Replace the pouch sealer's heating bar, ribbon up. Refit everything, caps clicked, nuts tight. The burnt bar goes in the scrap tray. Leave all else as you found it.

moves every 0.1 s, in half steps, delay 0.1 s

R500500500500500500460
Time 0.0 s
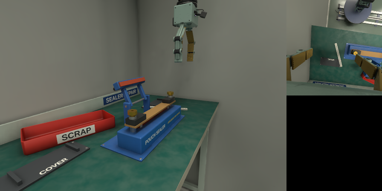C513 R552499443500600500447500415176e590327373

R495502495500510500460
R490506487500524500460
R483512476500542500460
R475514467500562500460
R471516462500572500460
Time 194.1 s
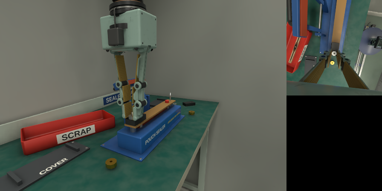C513 R492529354500600500585500447030e538337334

hold
hold
R500496500
R502478502
R507460509500502500500
R525452535500508500500
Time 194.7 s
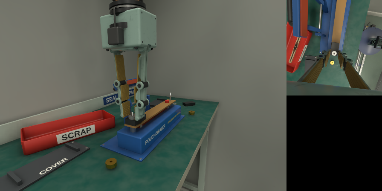C513 R492527354500600500585500447036e539336334

R543454565500512500500
R556468583498516500500
R561482589500518498512
R561498591500518498500
R563502588502518498500
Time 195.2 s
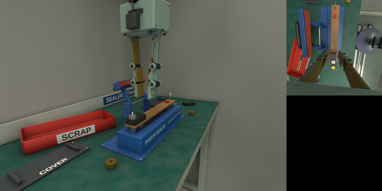C513 R504518371499600499578500437036e553330342

R563504590502518498500
R563504590504518497500
R563504592504518497500
R563504590504516497500
R561506591504516497500
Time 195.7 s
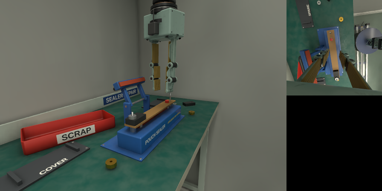C513 R520518395499600498566500425048e564330357

R563506590504518497500
R563504590504518497500
R563504590503518495500
R563504590503518495500
R561506591504518497500
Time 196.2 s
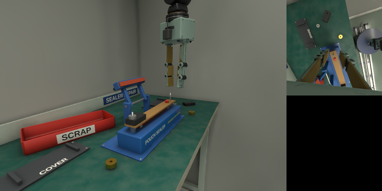C513 R537519419499600498553499415048e574333372

R563508590504518497500
R563512590504518497500
R561520589504518497500
R558532585504516497500
R551554578504514497500
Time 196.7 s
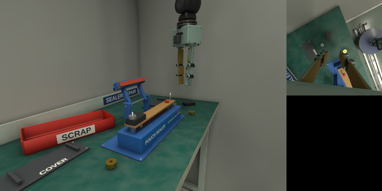C513 R553521442499600498538499408048e585338386

R545572566504512497500
R531586548504510497500
R520586530
R508570513
R503546504504502499500
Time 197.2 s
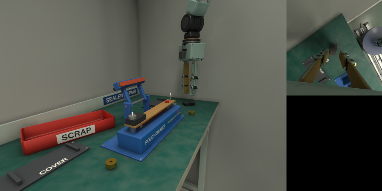C513 R564540458500600498529498404048e588354404

R500522498
R500508500504500499500
hold
hold
hold
